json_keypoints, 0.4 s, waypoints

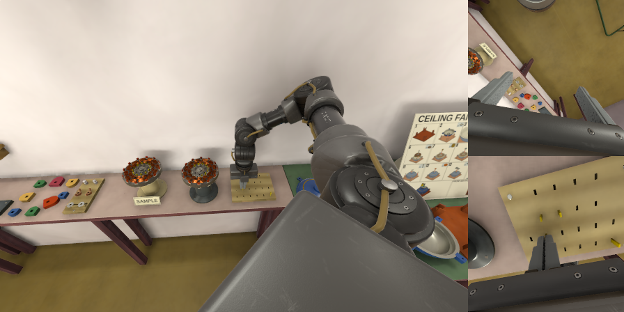R 423 -445 45, 0 0 -100, -67 -74 0, 2. L 583 246 498, 0 0 -100, 0 100 0, 110. Base. Head -46 43. Camera 107 -60 691, 51 -53 -68, -72 -69 0
{"right": {"points": [423.6, -445.0, 165.3, 430.7, -437.1, 45.3, 416.2, -453.0, 45.3]}, "left": {"points": [582.9, 246.1, 618.1, 582.8, 311.1, 498.1, 582.8, 181.1, 498.1]}, "base": [0.0, 0.0, 0.000], "head": [-0.804, 0.752]}

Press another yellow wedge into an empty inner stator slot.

{"right": {"points": [453.1, -419.2, 284.2, 460.2, -412.3, 164.2, 445.7, -426.1, 164.2]}, "left": {"points": [583.0, 245.8, 618.0, 583.0, 310.9, 498.1, 583.0, 180.9, 498.0]}, "base": [0.2, 0.0, 0.000]}
